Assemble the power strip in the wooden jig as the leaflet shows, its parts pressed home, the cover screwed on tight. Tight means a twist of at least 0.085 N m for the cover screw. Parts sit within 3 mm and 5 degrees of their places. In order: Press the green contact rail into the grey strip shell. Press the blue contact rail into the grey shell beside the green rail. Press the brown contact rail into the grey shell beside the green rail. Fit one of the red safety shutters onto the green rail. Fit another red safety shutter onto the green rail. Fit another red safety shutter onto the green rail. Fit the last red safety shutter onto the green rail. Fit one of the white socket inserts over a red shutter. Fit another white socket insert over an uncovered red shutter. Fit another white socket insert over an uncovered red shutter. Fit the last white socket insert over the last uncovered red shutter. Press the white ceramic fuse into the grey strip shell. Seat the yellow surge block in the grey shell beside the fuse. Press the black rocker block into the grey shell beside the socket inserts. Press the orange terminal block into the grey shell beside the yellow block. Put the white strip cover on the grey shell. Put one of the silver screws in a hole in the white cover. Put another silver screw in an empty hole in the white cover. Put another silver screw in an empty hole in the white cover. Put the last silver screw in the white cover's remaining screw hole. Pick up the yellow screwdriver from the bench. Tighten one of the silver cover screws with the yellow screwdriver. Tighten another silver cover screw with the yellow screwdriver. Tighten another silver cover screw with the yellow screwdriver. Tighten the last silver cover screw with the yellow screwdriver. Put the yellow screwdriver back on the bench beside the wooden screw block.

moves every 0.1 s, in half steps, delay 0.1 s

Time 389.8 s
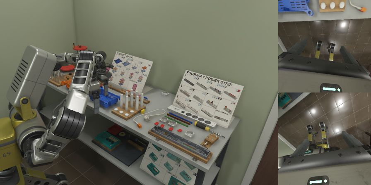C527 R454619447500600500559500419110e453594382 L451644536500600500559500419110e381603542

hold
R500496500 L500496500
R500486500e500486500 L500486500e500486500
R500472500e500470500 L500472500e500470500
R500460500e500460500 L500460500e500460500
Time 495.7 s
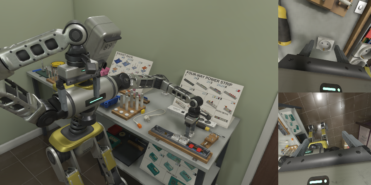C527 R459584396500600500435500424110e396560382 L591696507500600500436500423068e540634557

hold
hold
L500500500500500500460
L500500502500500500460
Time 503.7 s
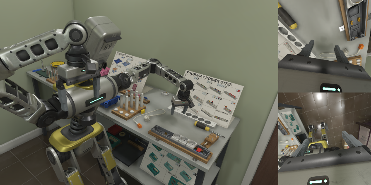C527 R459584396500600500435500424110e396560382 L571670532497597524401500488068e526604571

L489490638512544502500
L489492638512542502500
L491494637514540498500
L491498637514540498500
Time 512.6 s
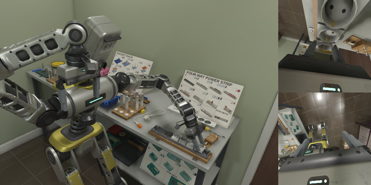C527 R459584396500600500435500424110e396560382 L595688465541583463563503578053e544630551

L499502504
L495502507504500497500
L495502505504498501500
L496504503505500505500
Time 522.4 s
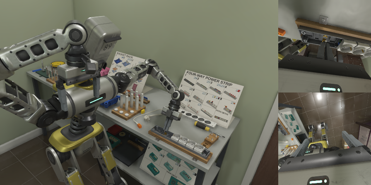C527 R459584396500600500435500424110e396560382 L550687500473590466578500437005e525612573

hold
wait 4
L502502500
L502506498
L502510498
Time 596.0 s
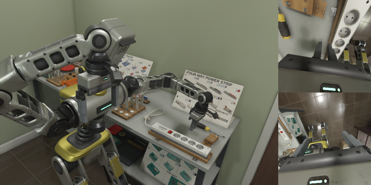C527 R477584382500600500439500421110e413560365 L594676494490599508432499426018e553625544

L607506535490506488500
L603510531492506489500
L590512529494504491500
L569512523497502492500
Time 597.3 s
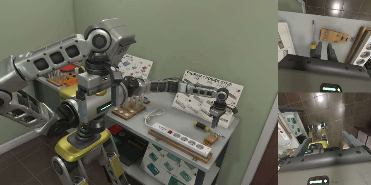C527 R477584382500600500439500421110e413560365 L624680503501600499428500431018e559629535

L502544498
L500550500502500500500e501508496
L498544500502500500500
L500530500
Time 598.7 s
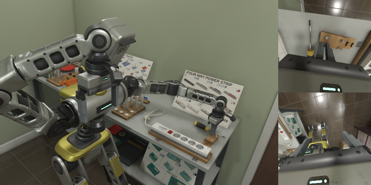C527 R477584382500600500439500421110e413559365 L624691503500600500429500430008e559632533

L500470500
L500458500
L500456498
L494452487
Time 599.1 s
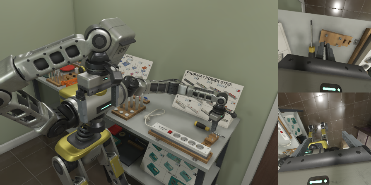C527 R477584382500600500439500421110e413559365 L624683503500600500429500430008e559630534

L485452470
L470460444
L458472418
L449486405
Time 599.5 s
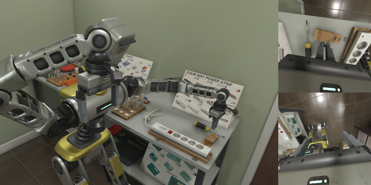C527 R477584382500600500439500421110e413559365 L618675492500600500429500430008e560629533

L449494401
L449502403e515510467
L449506403e514510463
L452510409
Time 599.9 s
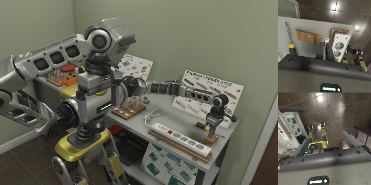C527 R477584382500600500439500421110e413559365 L606675470500600501429500430008e562631526

L458512418
L468512441
L479510461
L491506481
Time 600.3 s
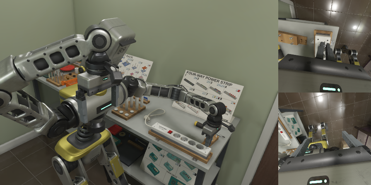C527 R477584382500600500439500421110e413559365 L599677457500600500429500430008e564634519

hold
L500500500
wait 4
L500502500
L498506500
L498510500
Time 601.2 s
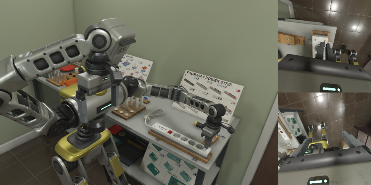C527 R477584382500600500439500421110e413559365 L599678456500600500429500430008e564635518

L500510500
L500510500
L500508500
L500504500
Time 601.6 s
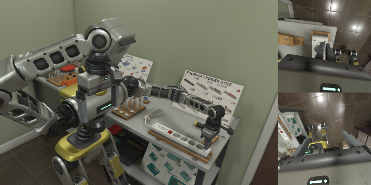C527 R477584382500600500439500421110e413559365 L598680456500600500429500430008e564635518

hold
hold
L500508500
L500516500
L500516500
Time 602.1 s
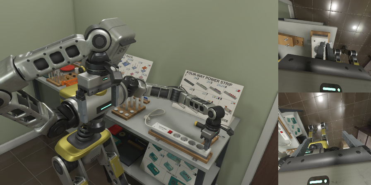C527 R477584382500600500439500421110e413559365 L598681456500600500429500430008e564636518

L500514500
L500512500
L500510500
L500506500
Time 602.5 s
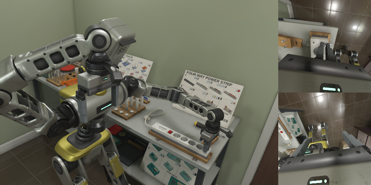C527 R476584382500600500439500421110e413559365 L598684456500600500429500430008e563637518

hold
hold
L500500500
L500492500
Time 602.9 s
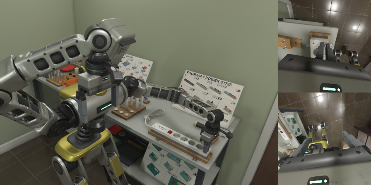C527 R477584382500600500439500421110e413559365 L599685456500600500429500430008e563637518

L500490500
L502494498
L502502498
L502506500
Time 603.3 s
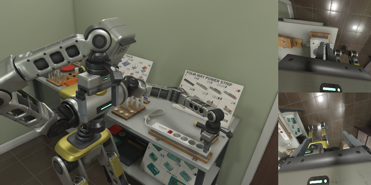C527 R477584382500600500439500421110e413559365 L599684456500600500429500430008e563637518

hold
hold
hold
L498498500500500500510
L500498500500500500508
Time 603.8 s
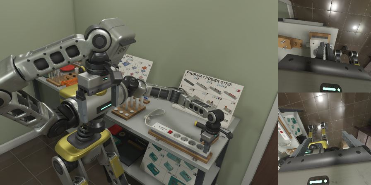C527 R477584382500600500439500421110e413559365 L599685456500600500429500430009e563637518

L500500500
hold
hold
hold
L500486500
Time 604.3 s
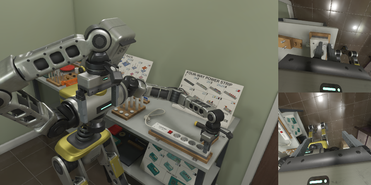C527 R477584382500600500439500421110e413559365 L599685456500600500429500430016e563637518

L503470504500500500503
L516462522
L530462544
L543472564
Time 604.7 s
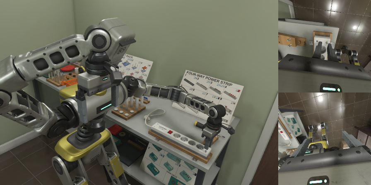C527 R477584382500600500439500421110e413559365 L602677461500600500429500430019e564634520

L551484576
L556494582
L559500583
L559504583
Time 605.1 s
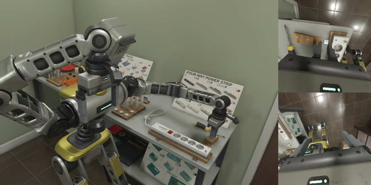C527 R477584382500600500439500421110e413559365 L614675478499600500429500430019e562631526

L556508582
L553512574e501486504
L546514565500502498500
L533510549
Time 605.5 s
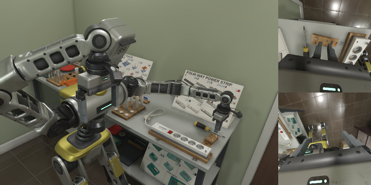C527 R477584382500600500439500421110e413559365 L626678494500600500428499430019e562629527

L521508531
L513506514
hold
L500500500
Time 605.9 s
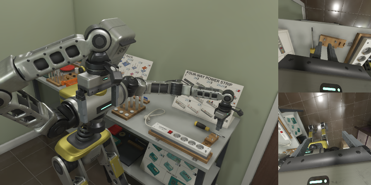C527 R477584382500600500439500421110e413559365 L629679498500600500428500431019e563629526

hold
hold
L500514500
L500530500
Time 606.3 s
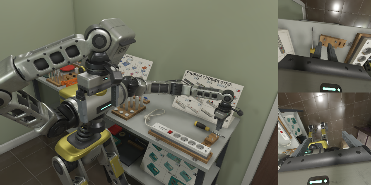C527 R477584382500600500439500421110e413559365 L629680498500600500428500431019e563629526

L498544500500498500500
L498550500
L498542500
L500530500
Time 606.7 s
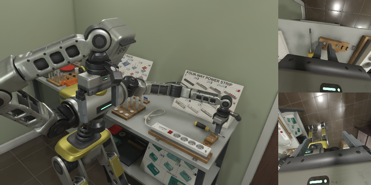C527 R477584382500600500439500421110e413559365 L629689498500600500429500430019e562633526

hold
L500504500
hold
L500500500500500500481
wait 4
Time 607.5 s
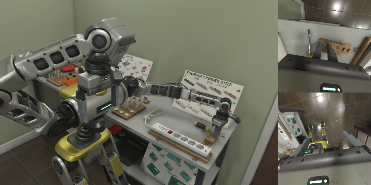C527 R477584382500600500439500421110e413559365 L629691498500600500429500430019e562633526

hold
hold
hold
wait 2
L500484500
